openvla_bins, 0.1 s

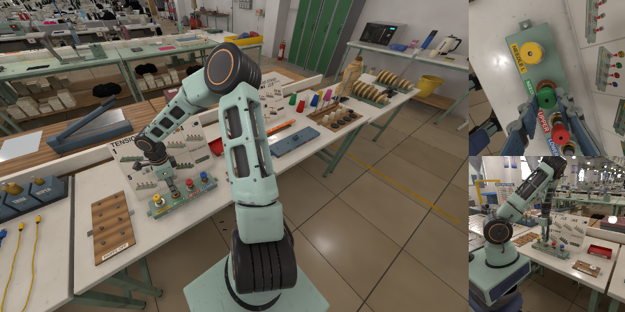R -274 138 734, 0 69 72, -50 -62 60, 31. Base. Camera 726, 0 -70 -71

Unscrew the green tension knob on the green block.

129 128 128 129 96 96 48 128 128 128
